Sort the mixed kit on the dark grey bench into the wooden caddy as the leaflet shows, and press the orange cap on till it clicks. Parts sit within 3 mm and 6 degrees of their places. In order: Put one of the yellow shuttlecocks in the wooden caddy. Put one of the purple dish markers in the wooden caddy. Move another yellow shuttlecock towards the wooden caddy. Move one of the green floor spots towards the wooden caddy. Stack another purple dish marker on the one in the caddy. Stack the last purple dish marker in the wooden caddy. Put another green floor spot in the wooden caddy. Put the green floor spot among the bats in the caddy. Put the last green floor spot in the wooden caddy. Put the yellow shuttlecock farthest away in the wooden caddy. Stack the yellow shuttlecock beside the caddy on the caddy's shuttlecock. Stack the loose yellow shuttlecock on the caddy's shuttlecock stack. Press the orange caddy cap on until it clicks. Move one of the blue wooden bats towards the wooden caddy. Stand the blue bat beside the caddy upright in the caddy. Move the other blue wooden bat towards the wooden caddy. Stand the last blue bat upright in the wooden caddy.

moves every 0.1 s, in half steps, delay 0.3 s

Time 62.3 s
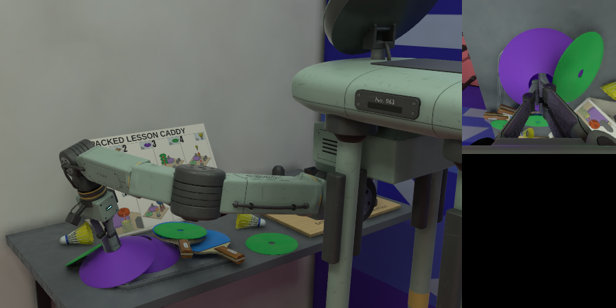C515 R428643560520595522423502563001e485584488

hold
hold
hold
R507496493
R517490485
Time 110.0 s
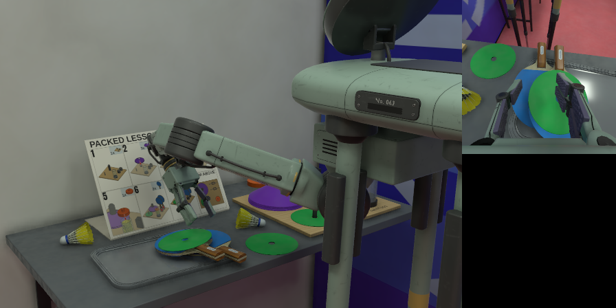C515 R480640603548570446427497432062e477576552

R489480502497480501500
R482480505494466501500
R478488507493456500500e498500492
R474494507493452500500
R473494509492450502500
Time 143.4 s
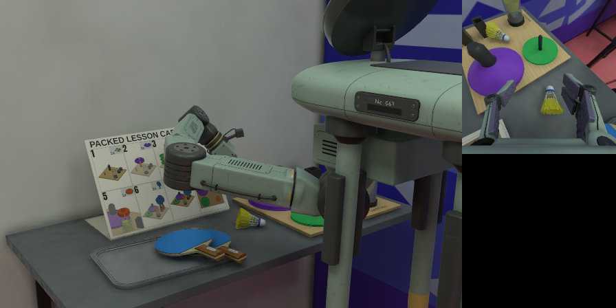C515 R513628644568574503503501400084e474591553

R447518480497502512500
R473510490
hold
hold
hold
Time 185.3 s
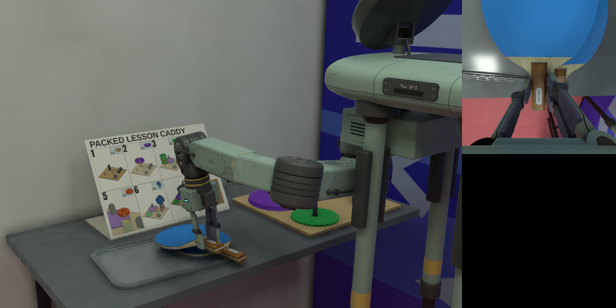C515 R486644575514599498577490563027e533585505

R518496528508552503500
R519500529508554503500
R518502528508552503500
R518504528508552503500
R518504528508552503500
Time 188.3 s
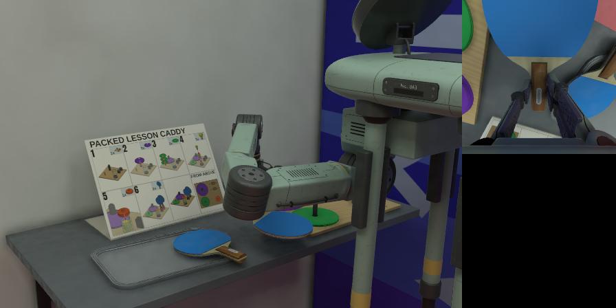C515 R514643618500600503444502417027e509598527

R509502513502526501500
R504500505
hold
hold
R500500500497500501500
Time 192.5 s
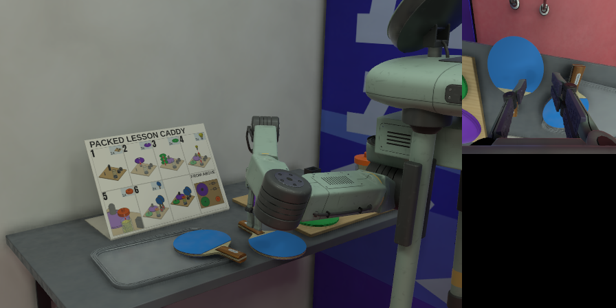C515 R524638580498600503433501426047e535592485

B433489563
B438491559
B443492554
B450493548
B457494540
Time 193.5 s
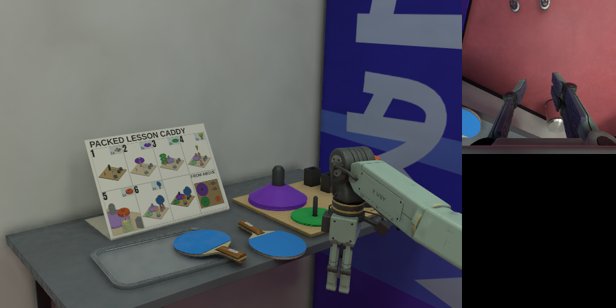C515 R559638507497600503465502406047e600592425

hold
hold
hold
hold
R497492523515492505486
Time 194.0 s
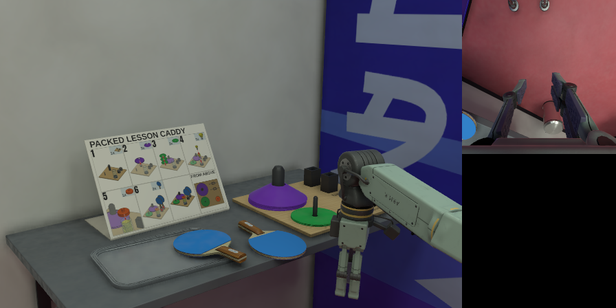C515 R561638503497600503467501406047e604592423

R494484546531484511500
R491480560540478513500
R486480569543476514500
R477482575547476513500
R469486576549478512500
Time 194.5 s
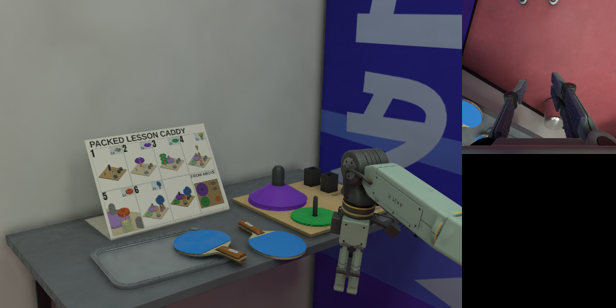C515 R561636510491598516474514404039e606597421

R462488579550478511500
R457492583550480509500
R456494581551480507500
R458498581552482506500
R464502580554484505500
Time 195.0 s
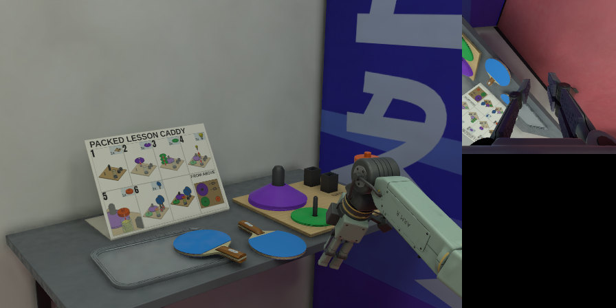C515 R554632528476584549489548413033e606611421

R472508577554484503500
R483522572553486502500
R495536570555488501500
R509550563555492501500
R520558559552494500500
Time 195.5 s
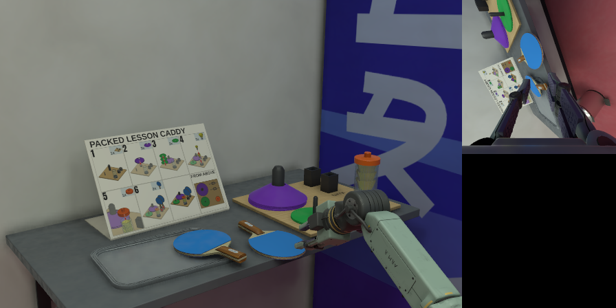C515 R544632549463553576499582442033e605636429

R520554548543494499500
R515540535530494500500
R508524518517498499500
hold
hold
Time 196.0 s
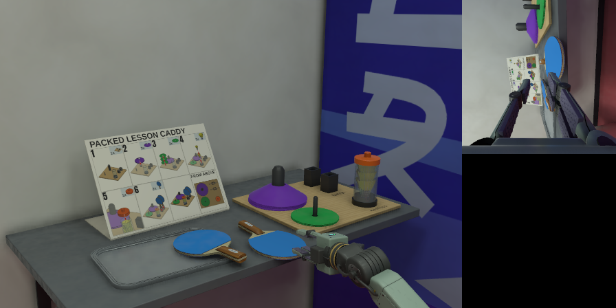C515 R546644565457514589502599486033e625669445

hold
hold
R498518512
R495536524
R493552535
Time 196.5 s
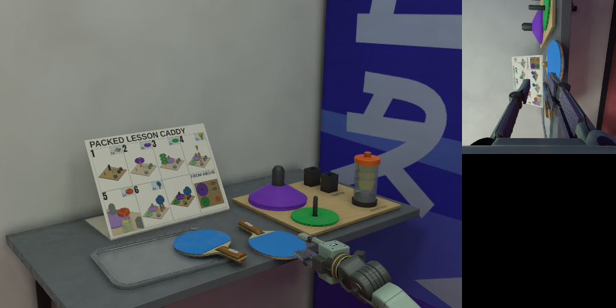C515 R547647567456507590503600493033e629671446

R492556538e498522531
R492548538e497524534
R490532533
R490516528
R489508524
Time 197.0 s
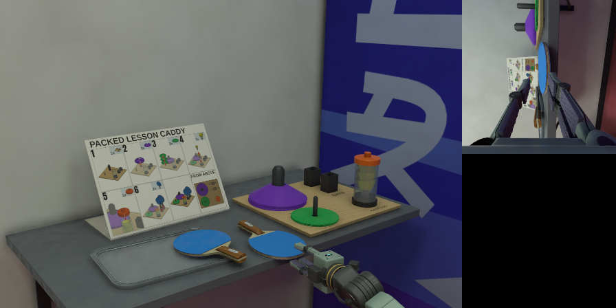C515 R545659576457507590503600493033e628675452

R489504524
R488504523
R493502514
hold
hold
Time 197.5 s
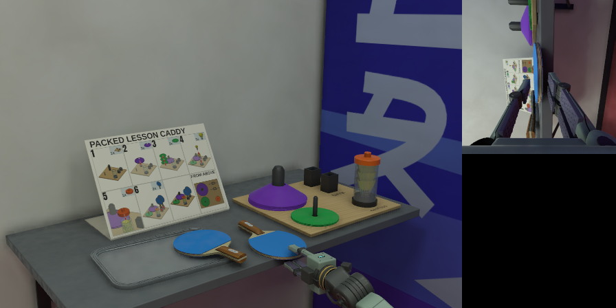C515 R543662582457507590503600493033e625679458

R500500500499500498468
hold
hold
hold
hold
hold
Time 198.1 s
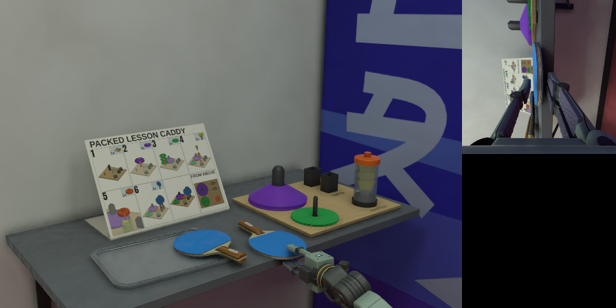C515 R542662583457508590504600493027e624680461

R500502500500500500500
hold
hold
hold
R500478504490500496500
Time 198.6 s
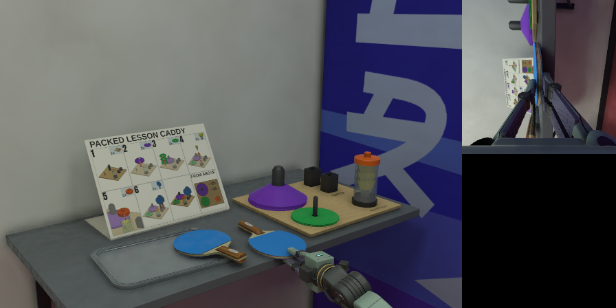C515 R542662583456507590503600494011e624680460

R497450508483500492500
R495432509477500488500
R494426507477500488500
R496422506476498489500
R496420510478498490500
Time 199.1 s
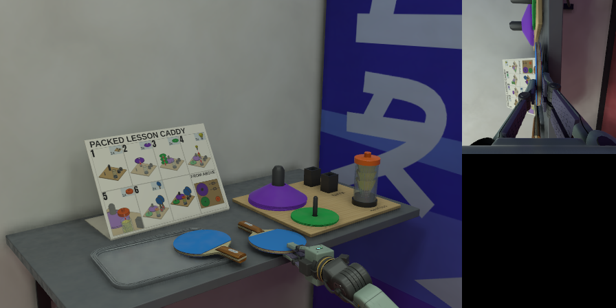C515 R542656584457511589504599489010e623682465

R490412517476500489500
R485404526473500488500
R484400535472500486500
R482394540470500485500
R485392541467498484500
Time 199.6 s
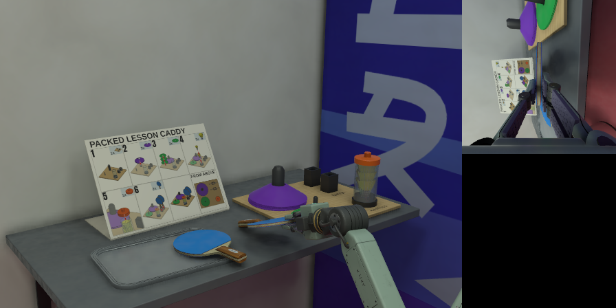C515 R540636587460538583516593466009e593670472

R492392543466496482500
R517404545468490475500
R542416547469482468500
R560424550470476465500e486346601
R567430550472474464500e507336584
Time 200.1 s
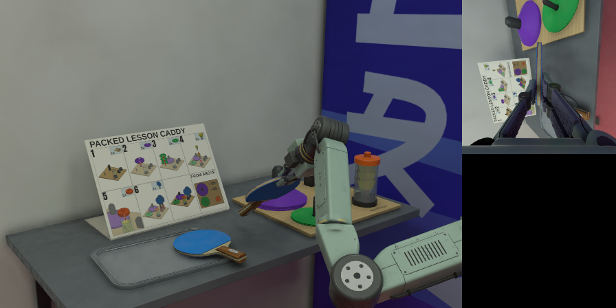C515 R537609597468568566531574440009e558625487

R568430547474474463500e526334572
R565432546474474463500e543352575
R566430548473472462500e553384599
R565434546474474463500e556422611
R553446538479480470500
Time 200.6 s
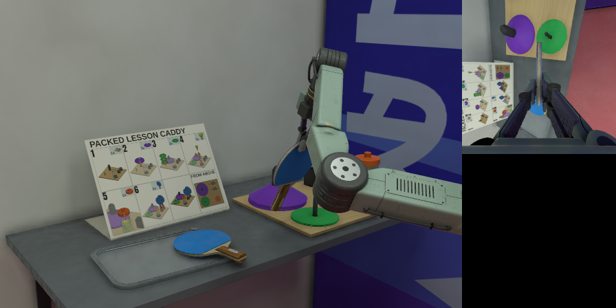C515 R551589610484591538563539433009e556583512

R538460527485484480500
R521478513493490490500
hold
hold
R498500501
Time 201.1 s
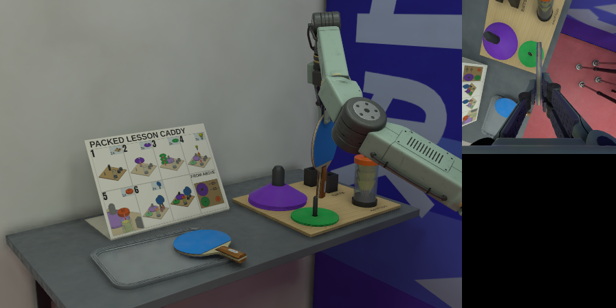C515 R567573620508599515582502443009e569563536

R499500503499502498500 B501500499
B506498496
R500500500 B514493491
B524488484
B534482477
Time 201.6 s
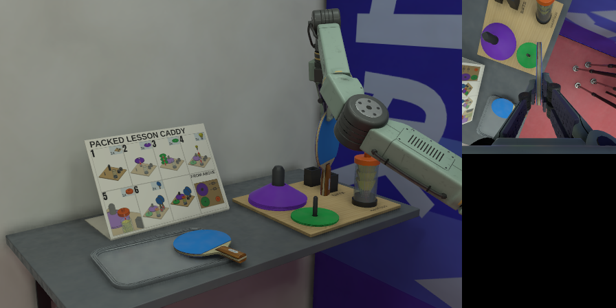C515 R568572621509598514583500444009e570562538

B541478472
B549474467
B555472463
B557470461
B559468459
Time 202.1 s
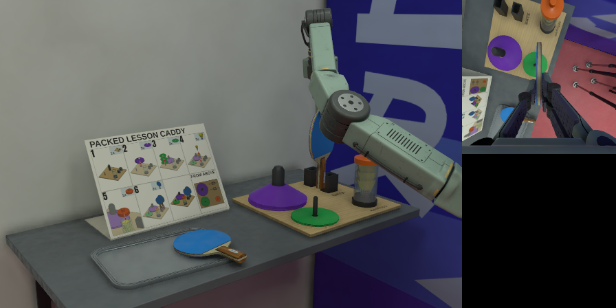C515 R566572644511598514578500438009e561562565

B560468459
B559469460
B557470461
B550473465
B544476469
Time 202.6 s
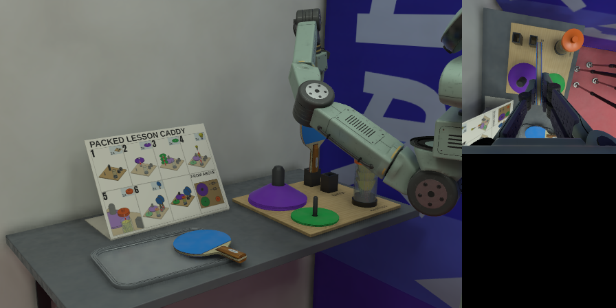C515 R567573684513599512569500428009e553562601

B537481475
B530485480
R499498499 B520490487
B509495493
hold
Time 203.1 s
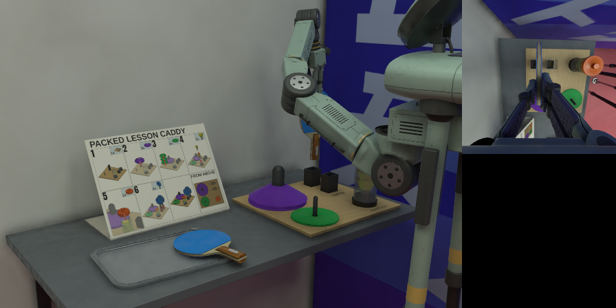C515 R574573723514599510559500419009e549562645

hold
hold
hold
hold
hold
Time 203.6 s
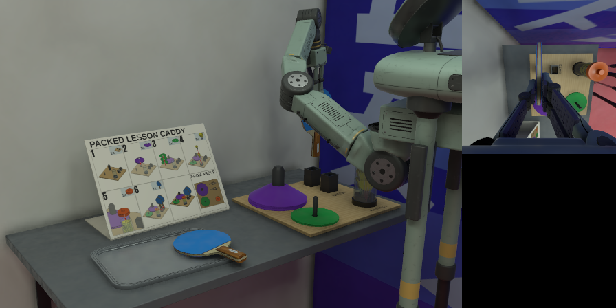C515 R576572727514598510558500418009e549562648

hold
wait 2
R497516497500498500500
R493534493500496500500
R490546493501494499500
R490546493
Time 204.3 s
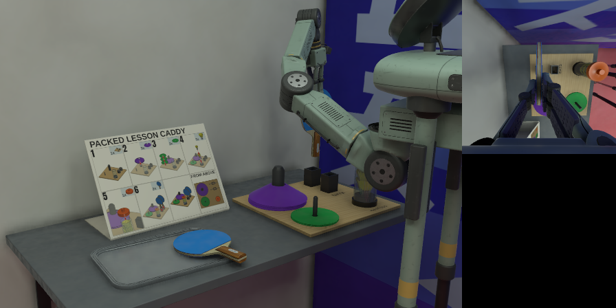C515 R575572728514598510558500418009e549562649

R494536494500498500500
R497528497
R500524500
R500526500
R499536499e486510488
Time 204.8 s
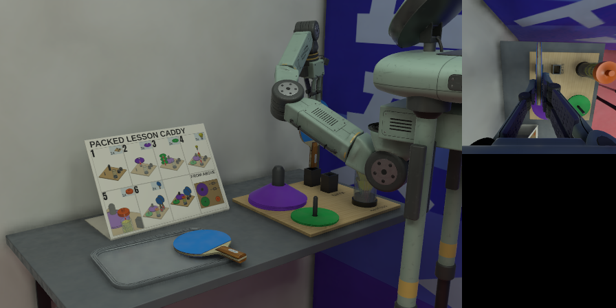C515 R573583726514598511561500421009e541568645

R499544499e483504483
R500546500e485506484
R500542500e486516491
R500532500
R500520500
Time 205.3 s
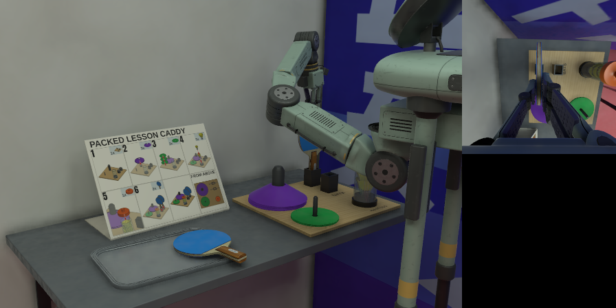C515 R573592726514598511561501421009e538571643

R500508500
R500502500500498500519
hold
R500500500500500500500
R499500499
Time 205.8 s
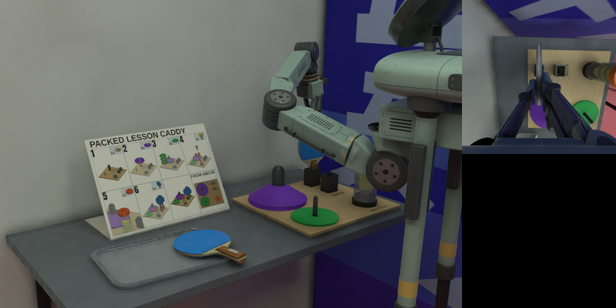C515 R574599726514598511561500421009e536574641

hold
hold
hold
hold
hold
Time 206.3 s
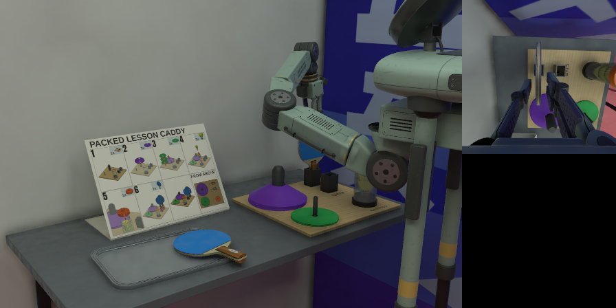C515 R573599726514598511561500421028e536574641

hold
hold
R499478499
R494456497
R494438494
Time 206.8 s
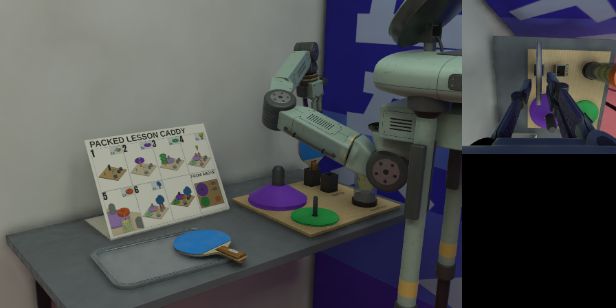C515 R573599726514598511561500421028e536574641

R492432491500500500518
R486434477499494499500
R474446456497484500500
R457472425494472500500
R443498402493464498500
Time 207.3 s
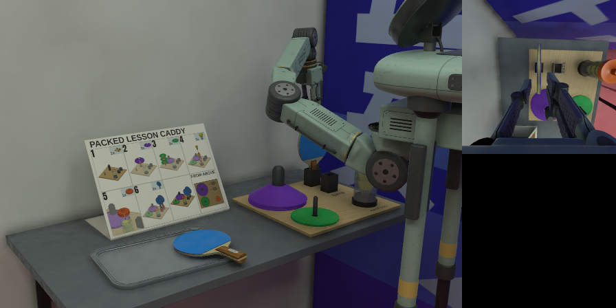C515 R571584723514598511562500422033e539567640

R439516392493462498500
R440520391493462498500
R442526390492462497500
R440532388490462498500
R445536393490466498500e482500376
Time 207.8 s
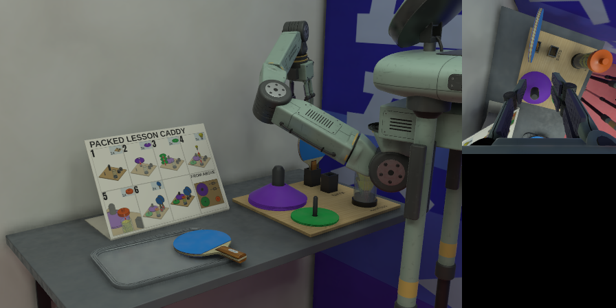C515 R559582702511599511581497442046e529565623

R446540394493466498500e492500372
R447544393493466498500
R447544393492468497500
R447544393492468497500e517510379
R447544393493468498500e530500378
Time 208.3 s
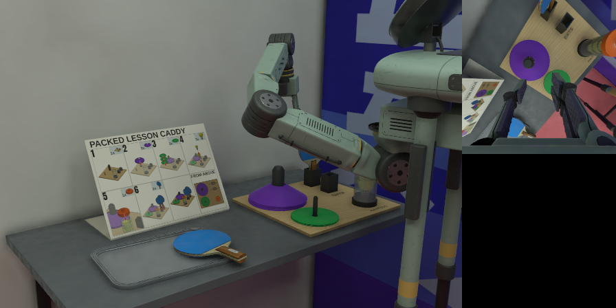C515 R544591673509599509596494472046e522568590

R447544393493466498500e532512386
R447544393493468498500e535520395
R446544394493468498500e552500398
R449542394493468498500e556498408
R450544393492468500500
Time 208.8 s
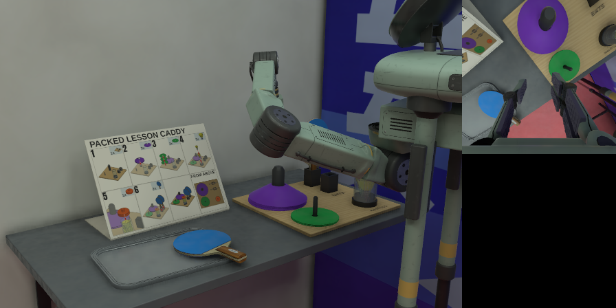C515 R528605642509599505599491505046e528573553

R449544397493468498500
R446544394493466498500e560502432
R447542393494468500500e565488441
R449542394493468501500e556498449
R449544394492468500500
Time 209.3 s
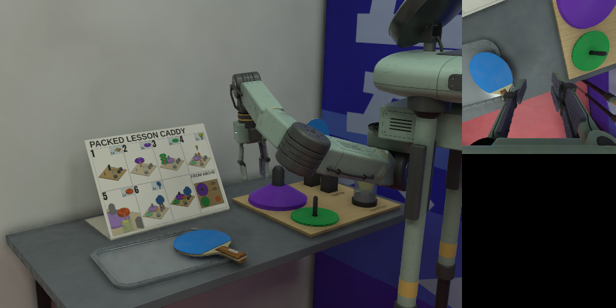C515 R514617613510599503593490535046e543576531

R449544397493468498500
R453538404494470500500
R462530426496478501500
R474520450496484501500
R486510474
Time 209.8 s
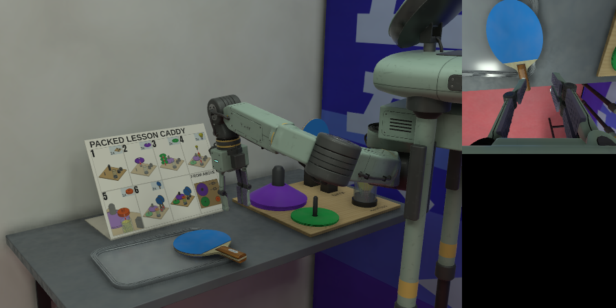C515 R502627588511599500580491559046e553578521

hold
hold
hold
hold
R501520501
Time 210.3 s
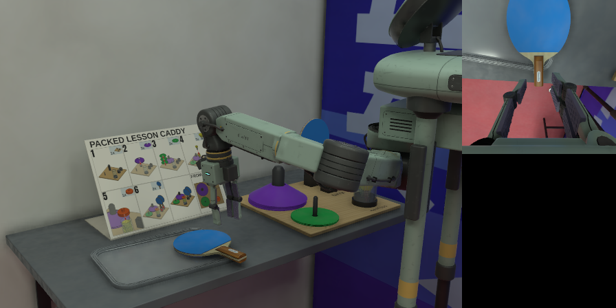C515 R497631579510599499574493567046e557580517

R503542500
R504558499
R506564500501500501500
R506560500
R503550500
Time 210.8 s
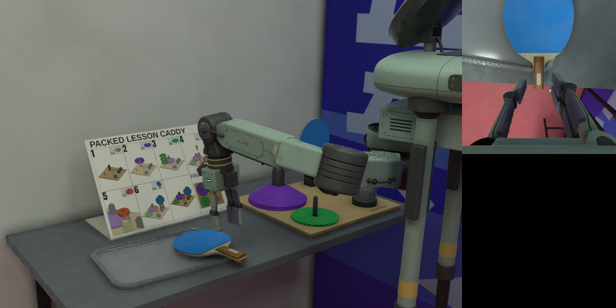C515 R498636579510599499574493567046e557582517

R503538500
R503532500
R503526500
R501524499
R501514499
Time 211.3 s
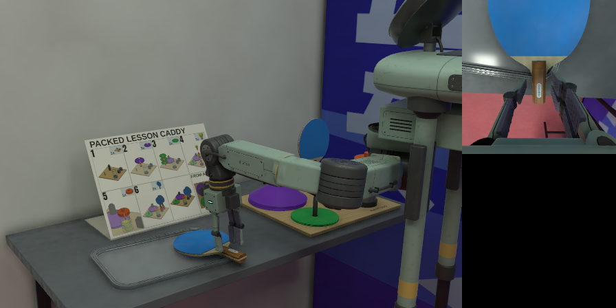C515 R499650579510600499574493567046e557589515

hold
hold
R500500500500500500464
hold
hold
hold
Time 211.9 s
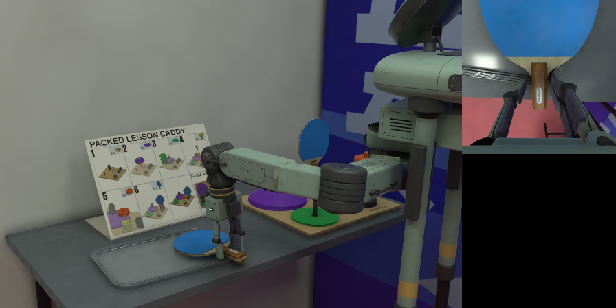C515 R499654578509600499574493567046e557591515

hold
hold
hold
hold
hold
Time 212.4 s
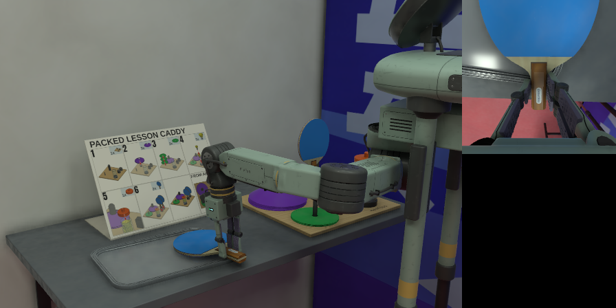C515 R499654578509600499574493567028e557591515

hold
R500476500
R501450501
R501434504501506501500
R503436509501514501500
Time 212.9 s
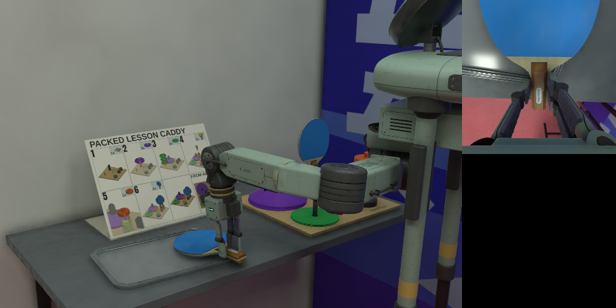C515 R499654578509600499574493567027e557591515

R504454516504532502500
R508476523504546502500
R511494526504554502500
R511502526504552502500
R509502527506552503500
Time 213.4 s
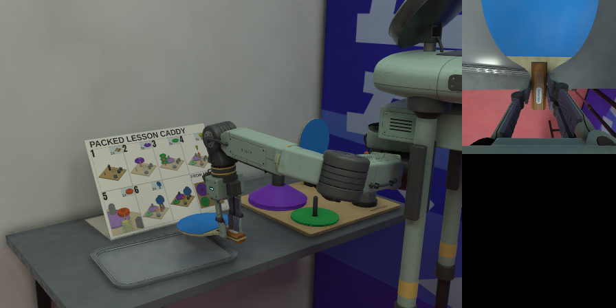C515 R500640580509600499582493557027e557585516

R509502527506554503500
R511502526506554503500
R511502526507554502500
R511502526506554503500
R509502527504552502500
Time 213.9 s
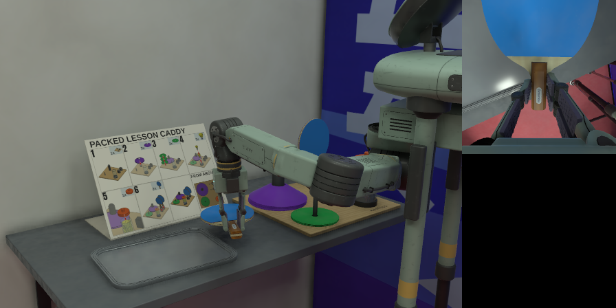C515 R503640588506600499600494506027e554589517

R511502529504554502500
R509502527504554502500
R511502526506554503500
R511502526504552502500
R511504526503552503500e491490508
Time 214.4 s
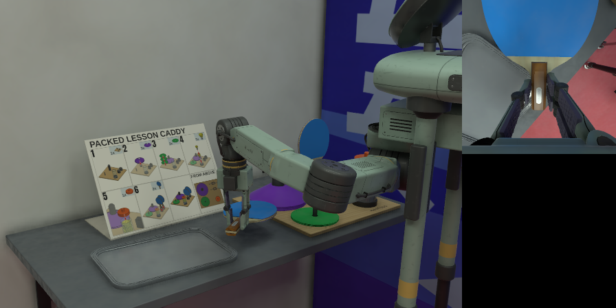C515 R505640594505600500592496462027e551592519

R509502527503554503500e491476511
R511502526503554503500
R512502527504554502500
R509502527504554502500
R509502527503554503500
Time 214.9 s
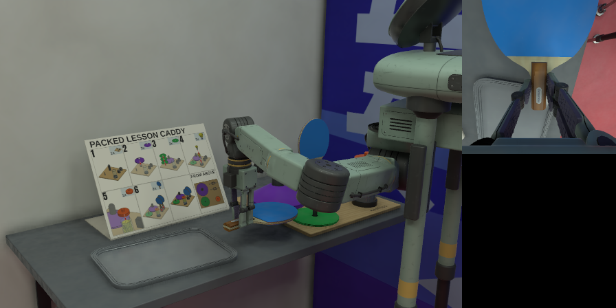C515 R508641601503600501562499422027e548591521

R511502526503554503500
R511502526501554501500
R511502526501554501500
R511502529500554503500
R512502527501554504500
